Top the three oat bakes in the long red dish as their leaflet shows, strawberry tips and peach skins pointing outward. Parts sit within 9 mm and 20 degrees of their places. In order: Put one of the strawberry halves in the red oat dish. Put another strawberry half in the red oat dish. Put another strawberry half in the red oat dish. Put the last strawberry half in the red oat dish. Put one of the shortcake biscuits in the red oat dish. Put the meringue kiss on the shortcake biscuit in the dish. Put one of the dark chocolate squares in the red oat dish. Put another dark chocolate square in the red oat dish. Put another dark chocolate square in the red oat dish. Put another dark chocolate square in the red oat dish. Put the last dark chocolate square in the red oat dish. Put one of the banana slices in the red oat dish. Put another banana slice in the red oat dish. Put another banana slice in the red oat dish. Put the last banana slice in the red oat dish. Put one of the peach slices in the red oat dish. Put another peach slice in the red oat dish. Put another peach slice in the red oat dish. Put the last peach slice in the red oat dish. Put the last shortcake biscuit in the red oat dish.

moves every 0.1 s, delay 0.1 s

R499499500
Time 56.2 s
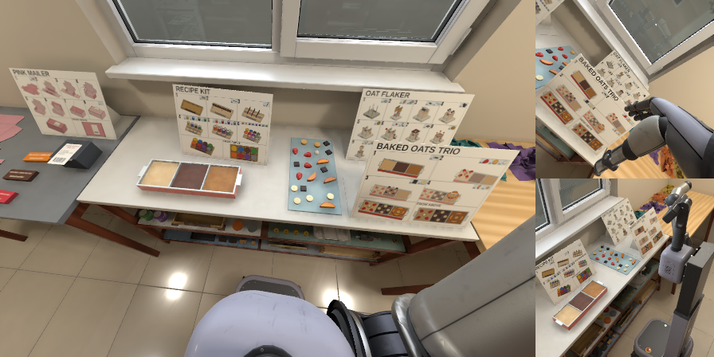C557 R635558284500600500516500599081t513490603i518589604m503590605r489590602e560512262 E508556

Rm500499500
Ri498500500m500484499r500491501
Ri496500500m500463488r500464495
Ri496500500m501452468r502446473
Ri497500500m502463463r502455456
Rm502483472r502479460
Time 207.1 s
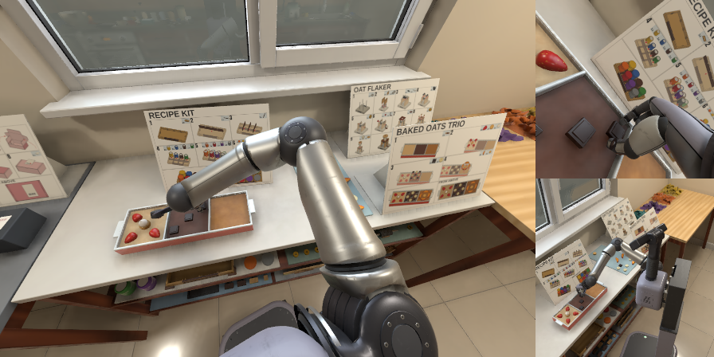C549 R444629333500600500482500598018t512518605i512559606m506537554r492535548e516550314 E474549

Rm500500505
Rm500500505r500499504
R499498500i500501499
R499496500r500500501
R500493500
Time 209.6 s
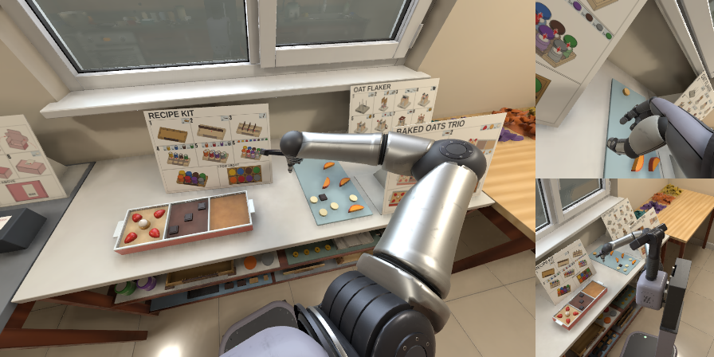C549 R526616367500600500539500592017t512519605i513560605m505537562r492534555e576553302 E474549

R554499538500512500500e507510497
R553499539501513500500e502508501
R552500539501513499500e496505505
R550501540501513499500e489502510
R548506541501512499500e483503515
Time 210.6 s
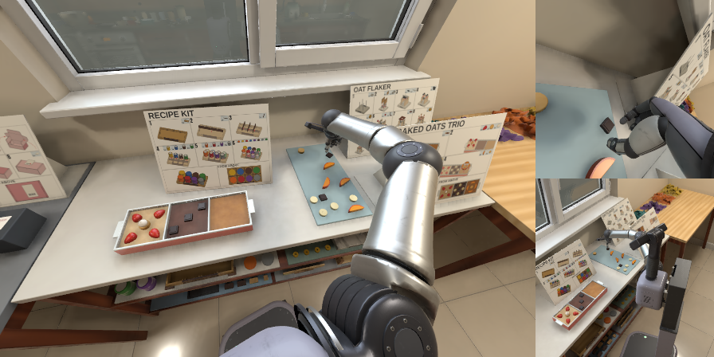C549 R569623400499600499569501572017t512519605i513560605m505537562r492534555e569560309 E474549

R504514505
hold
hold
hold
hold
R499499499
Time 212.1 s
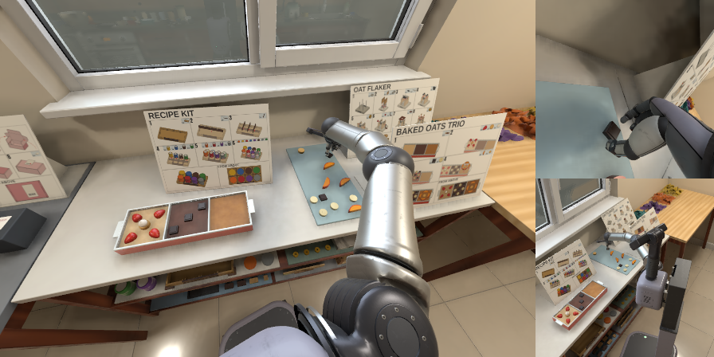C549 R572633403500600500572500570021t512516605i513563605m505537562r492534555e563566313 E474549

R500506499
hold
hold
R500499499500500501500t500506500i500496500
R501499499t500507500i500495500
hold
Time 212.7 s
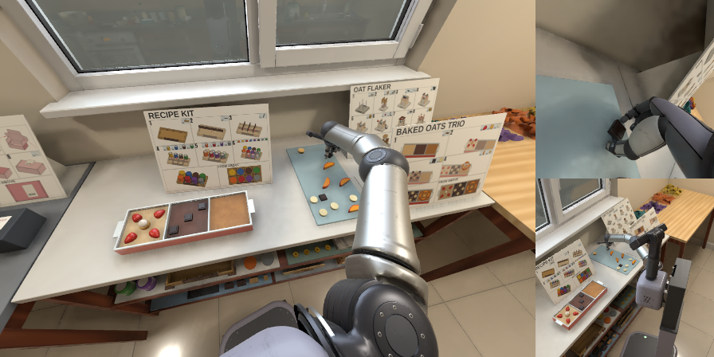C549 R572635403500600500572500570021t512517605i513563605m505537562r492534555e562568314 E474549

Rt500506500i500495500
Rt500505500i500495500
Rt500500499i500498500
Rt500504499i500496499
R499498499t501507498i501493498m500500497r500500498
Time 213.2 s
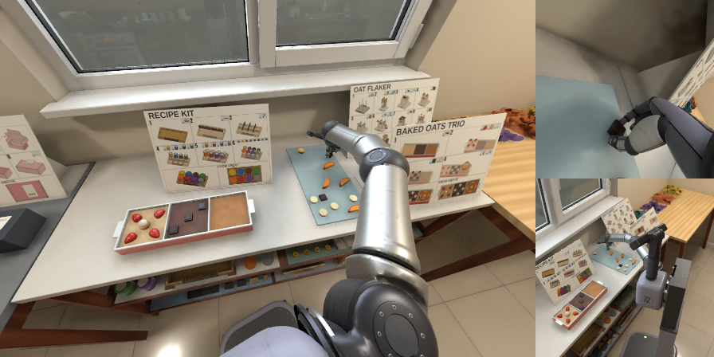C549 R573635403499600500571500570012t512523605i513558606m505537562r492534555e562568314 E474549

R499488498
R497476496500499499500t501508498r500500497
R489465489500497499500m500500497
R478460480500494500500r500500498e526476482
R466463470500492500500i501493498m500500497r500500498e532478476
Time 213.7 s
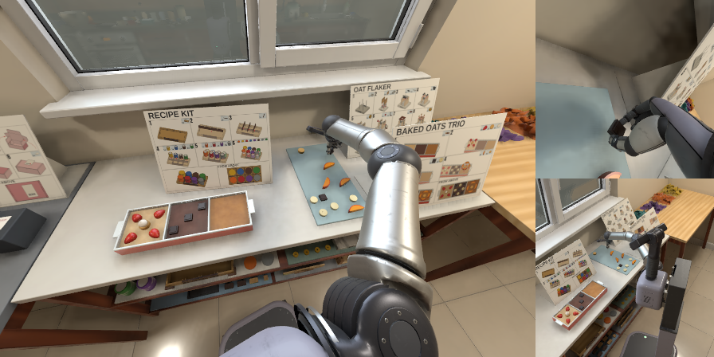C549 R571628401500600500570500571011t513524604i513557605m505537558r492534552e564564312 E474549

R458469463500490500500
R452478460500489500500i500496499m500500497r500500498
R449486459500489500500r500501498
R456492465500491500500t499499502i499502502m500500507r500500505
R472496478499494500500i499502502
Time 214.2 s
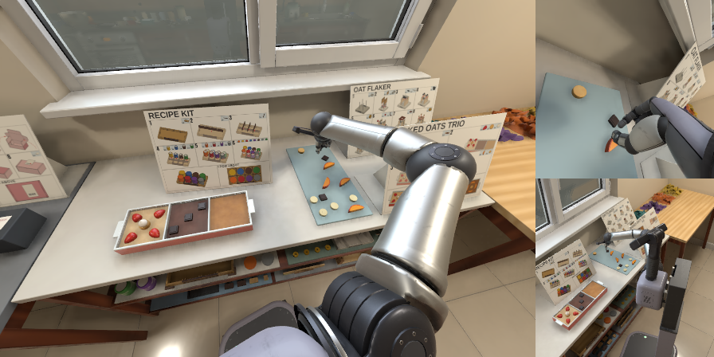C549 R552617386500600501559499581000t513531603i514551603m505537555r492534549e576556303 E474549

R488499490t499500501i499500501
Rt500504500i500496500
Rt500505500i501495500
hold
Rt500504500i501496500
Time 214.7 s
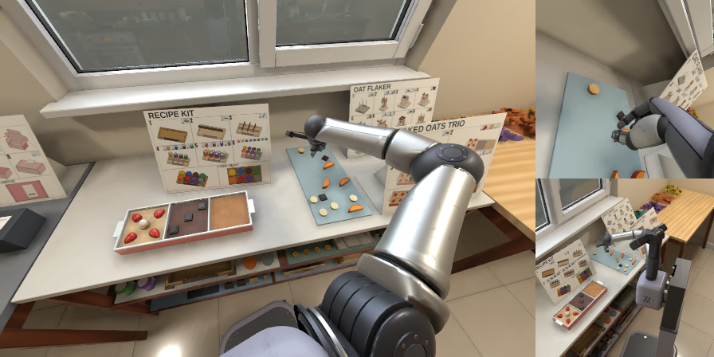C549 R547616382500600500555500583000t513533604i513549605m505537563r492534555e577556302 E474549

R502499501t500492500i499505500
R510499508500502500500t500482500i499515500
R521499516500504500500t500482500
R532501525500506500500t500487500
R539506530500507500500
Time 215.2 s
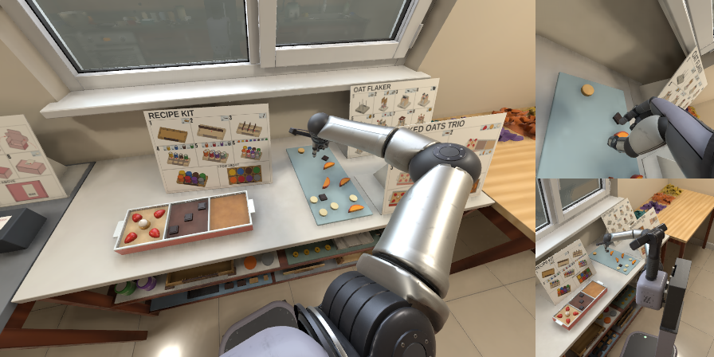C549 R551616386500600499558501582017t513519605i513560605m505537563r492534555e577556302 E474549

R537517529501507500500
R530526523501507499500
R518529514501505499500
R509524507
R503514502501502500500
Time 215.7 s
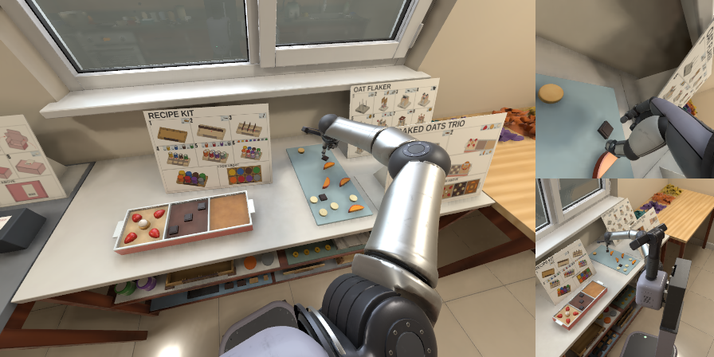C549 R564624396500600500565500576022t513515605i513563605m505537563r492534555e570559308 E474549

hold
hold
hold
R501505502500502500500
R503511505500505500500
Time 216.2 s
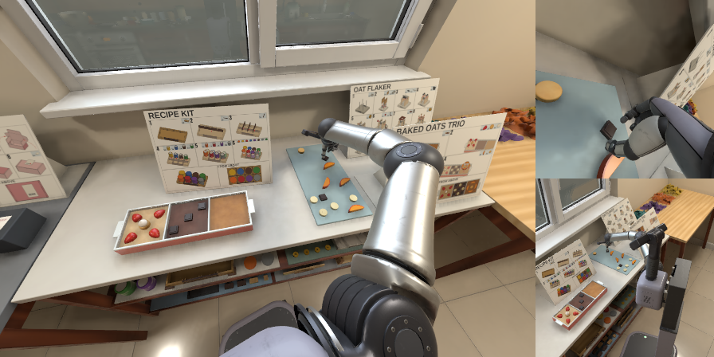C549 R565628397500600500566500575022t513515605i513563605m505537563r492534555e569560309 E474549

R503518504
R502519502
R501514499
R500506499
hold
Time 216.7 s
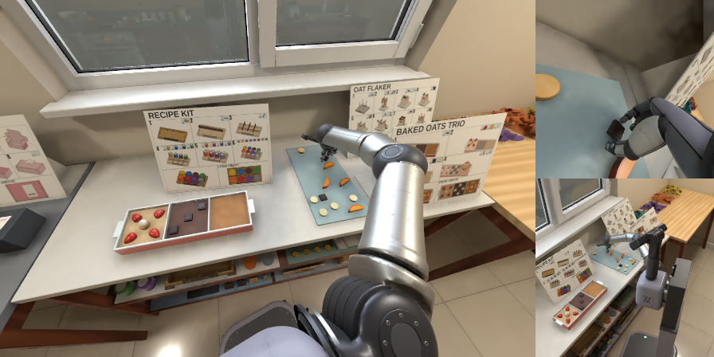C549 R567635398500600500570500572022t513515605i513563605m505537563r492534555e566563311 E474549

hold
Rt500505500i500496500
R499499500500501500500t500506500i500495500
Rt500506500i500495500
Rt500505500i500495500
Rt500505500i500495500
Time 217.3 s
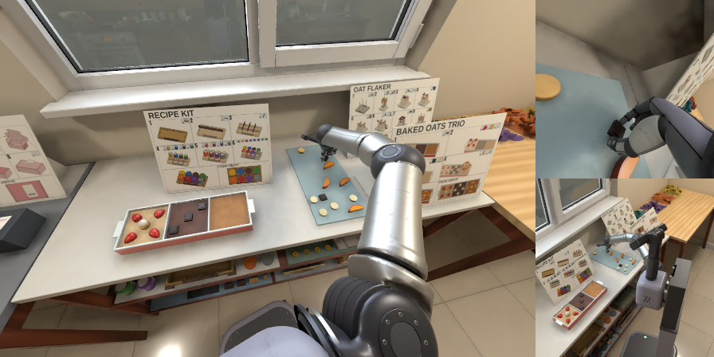C549 R566636398500600500570500571014t513521605i513558605m505537563r492534555e565563312 E474549

Rt500502500i500497500
Rt500504499i500496499m500500499
Rt501507498i501493498m500500497r500500497
hold
R499492499t500509498i501491498m500500497e504502499
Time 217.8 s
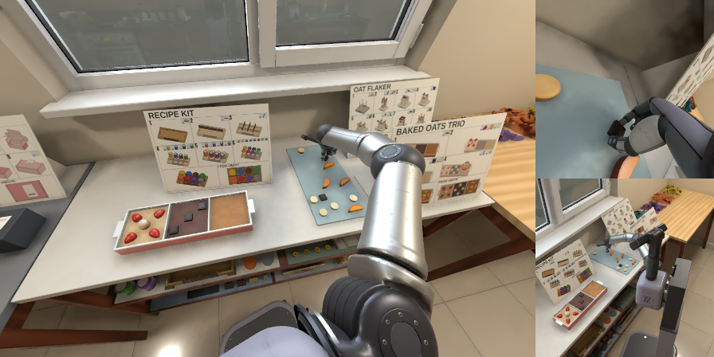C549 R566636398500600500570500571011t513522605i513556605m505537561r492534554e565563312 E474549

R499481499500499499500m500500497r500500498e506496496
R493469493500497500500r500500498
R483461484500495500500t501508498m500500497r500500498
R471461474500493500500
R460466466500491500500m500500497r500501498
